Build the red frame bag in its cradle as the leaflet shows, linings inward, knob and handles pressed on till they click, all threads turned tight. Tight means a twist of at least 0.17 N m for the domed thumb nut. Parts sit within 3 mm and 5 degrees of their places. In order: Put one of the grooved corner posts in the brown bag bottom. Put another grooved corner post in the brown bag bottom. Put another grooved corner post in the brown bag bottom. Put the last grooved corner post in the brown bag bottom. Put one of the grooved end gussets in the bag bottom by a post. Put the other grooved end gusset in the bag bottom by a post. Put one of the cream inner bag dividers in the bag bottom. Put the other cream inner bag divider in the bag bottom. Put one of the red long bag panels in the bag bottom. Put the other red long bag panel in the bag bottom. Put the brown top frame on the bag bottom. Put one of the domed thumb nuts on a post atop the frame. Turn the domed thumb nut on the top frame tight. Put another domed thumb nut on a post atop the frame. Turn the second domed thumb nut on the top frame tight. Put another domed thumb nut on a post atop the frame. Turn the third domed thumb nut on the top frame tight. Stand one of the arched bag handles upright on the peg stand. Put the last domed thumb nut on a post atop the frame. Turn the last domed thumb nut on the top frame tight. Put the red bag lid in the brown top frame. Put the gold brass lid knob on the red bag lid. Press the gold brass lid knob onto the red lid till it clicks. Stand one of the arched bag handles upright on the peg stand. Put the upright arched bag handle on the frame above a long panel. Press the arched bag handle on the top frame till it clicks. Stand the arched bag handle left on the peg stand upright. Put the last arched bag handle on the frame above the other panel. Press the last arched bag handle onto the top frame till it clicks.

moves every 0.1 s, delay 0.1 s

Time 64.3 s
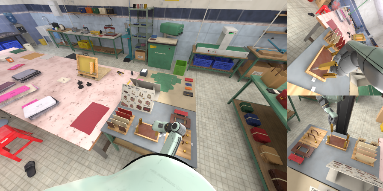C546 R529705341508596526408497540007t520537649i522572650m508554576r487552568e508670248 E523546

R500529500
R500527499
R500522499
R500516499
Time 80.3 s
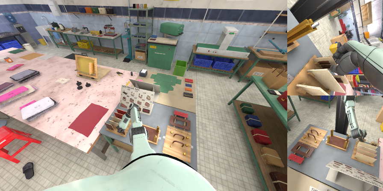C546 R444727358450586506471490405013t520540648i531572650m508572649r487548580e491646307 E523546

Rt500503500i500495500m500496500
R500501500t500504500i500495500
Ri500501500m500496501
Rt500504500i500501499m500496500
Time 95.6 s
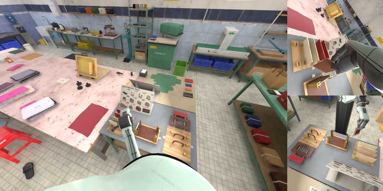C546 R469684358516597519458489590000t519546649i532563651m509566650r487552567e501670249 E523546

R541492493499485500500
R541493494499486500500t504519494
R540495494499486500500
R540497494499486500500
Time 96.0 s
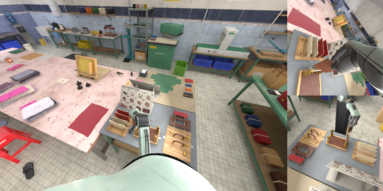C546 R487681355510597522439489578000t519546649i532563651m509566650r487552567e503670248 E523546

R541498494498486500500
R543499494498485500500
R544500494498485500500
R547501493498484500500
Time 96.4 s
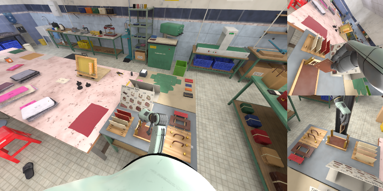C546 R506680352504597523422489562000t519546649i532563651m509566650r487552567e507670253 E523546

R552501493498482500500
R552505493498481500500
R550511493497482500500
R536517495497487499500
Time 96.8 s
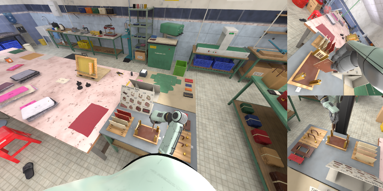C546 R528682349497597522408488538000t519546649i532563651m509566650r487552567e518667264 E523546

R517521498498494499500
R504520499
R500515499
R500509500499500499500
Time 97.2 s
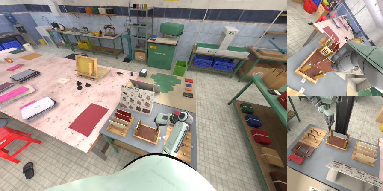C546 R532690348496598521406489533000t519546649i532563651m509566650r487552567e519667265 E523546

hold
hold
hold
Rt505519493
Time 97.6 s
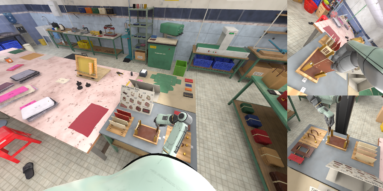C546 R532691348496598520406490533000t519546649i532563651m509566650r487552567e519667265 E523546

hold
hold
R500500500
R500500500500501500500
R499500500500502500500
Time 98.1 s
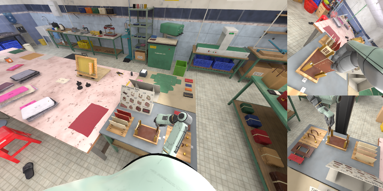C546 R532691348497598520406490533000t520546649i532563651m509566650r487552567e519667264 E523546

R499500500499502500500
R499501500499502500500
R500501500499502500500
R500500500500502500500
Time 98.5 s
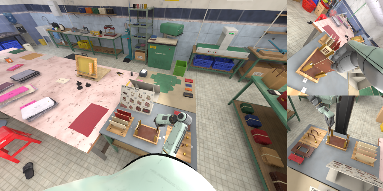C546 R532692348497598519407490537000t520546649i532563651m509566650r487552567e518667264 E523546

R500500501500502500500
R499501500499502500500
R499501500499502500500
R499500500500503500500
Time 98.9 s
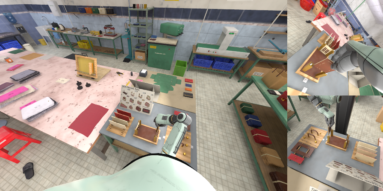C546 R532692348498598518409491539000t520546649i532563651m509566650r487552567e518667263 E523546

R500500500500503500500
R500501500499502500500
R500501500499502500500
R499500500499502500500
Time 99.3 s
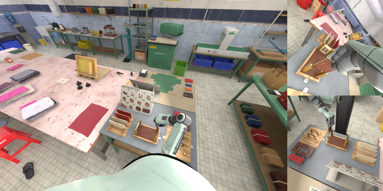C546 R532692348498598517410491543000t520546649i532563651m509566650r487552567e517667263 E523546

R499500500500502500500
R500500500500502500500
hold
R500500500
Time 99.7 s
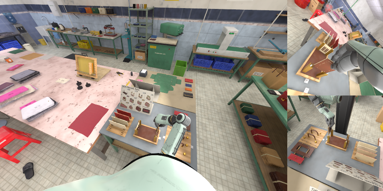C546 R532692348499599517411491546000t520546649i532563651m509566650r487552567e517667262 E523546

hold
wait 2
R500500500499499500500
R500501500
R500504500
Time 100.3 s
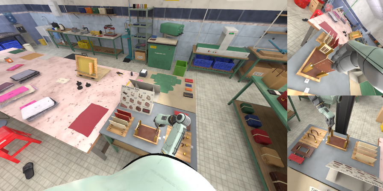C546 R532693348499599516411492545000t520546649i532563651m509566650r487552567e517667263 E523546

R500506500
R501505501
R501503502
R500503501501500500500
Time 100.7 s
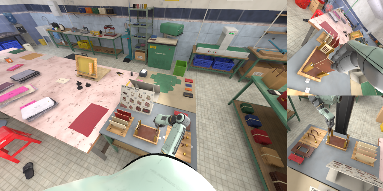C546 R532695348499599516411492545000t520546649i532563651m509566650r487552567e517667263 E523546

R500504499
R500504498502500499500
R499503499
R499502499
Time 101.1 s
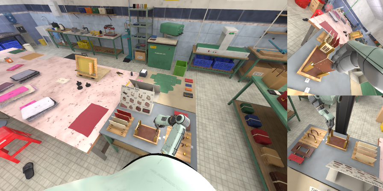C546 R532696348499598518411491545000t520546649i532563651m509566650r487552567e516668261 E523546

Rt506519494m498491496
hold
hold
R499505498502500500500
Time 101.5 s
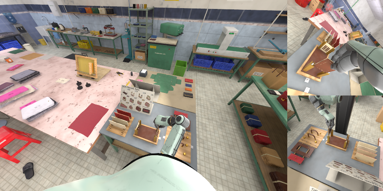C546 R532697348499598518411491545000t520546650i532563651m508566650r487552567e516668261 E523546

R498511496504500499500
R498515495504500498500
R499518496503500499500
R499524497502500500500
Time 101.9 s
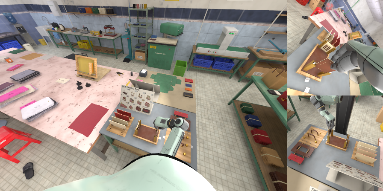C546 R531702347501597523411491544000t520546650i532563651m508566650r487552567e513669256 E523546

R500528499
R500529500
R500528500
R500522500
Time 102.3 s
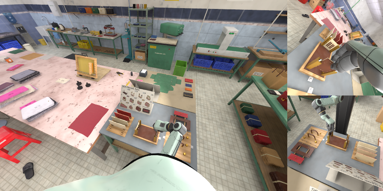C546 R531714346501597524411490544000t520546650i532563651m508566650r487552567e511669254 E523546

R500515500
R500511500
R500508500
R500504500
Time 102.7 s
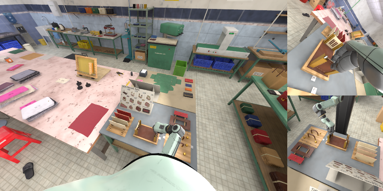C546 R531721346501597524411490544000t520546650i532563651m508566650r487552567e511669253 E523546

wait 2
R500501500t504515495i498493497m500494497
R500500500t501505499i499497499m500498499
Rt500499500i500501500m500501500
R499499500
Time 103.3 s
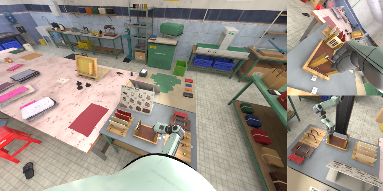C546 R531721346501597524411490544002t519545650i532564651m508567650r487552567e511669253 E523546

Rt500499500i500501500m500501500
R500499500i500501500m500501500
Rt501498500i500503500m500503500
Rt501494499i500508500m500506500r500498503
R500499500t500493499i499510500m500507500r500497507
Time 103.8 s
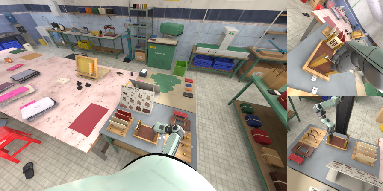C546 R531721346501597524411490544006t520543650i532566651m508569650r487552567e511669253 E523546

Rt500496499i499506499m500505500r500497508
Rm500501499r500498508
R500498500t500501500m500499500r500499506
R500490500
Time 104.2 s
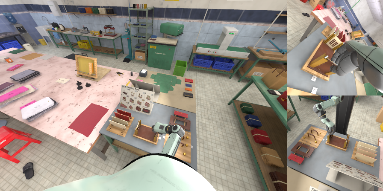C546 R531721346501597524411490544017t520538649i531574650m508575650r487548577e511669253 E523546

R500481500
R497475501500501500500
R491472503499504500500
R473478507498511501500
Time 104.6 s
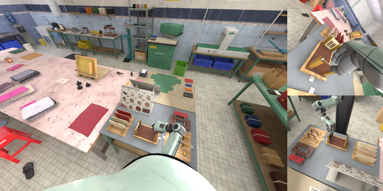C546 R530712347502597524412490546016t520538649i531574650m508574650r487548579e511669253 E523546

R456486511498517502500
R449494513498520502500
R450499513498520502500
R453502512499519503500
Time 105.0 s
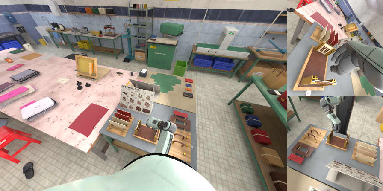C546 R512707352505598519426491567016t520538649i531574650m508574650r487548579e505670245 E523546

R455503512500518503500
R456503512500517503500
R457503511500517503500
R457503511500517503500
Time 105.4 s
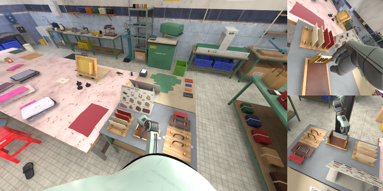C546 R492708357507599515448491585016t520538649i531574650m508574650r487548579e503670241 E523546

R457503511500517503500
R457503512500517503500
R458504512500517503500
R457503512500517503500
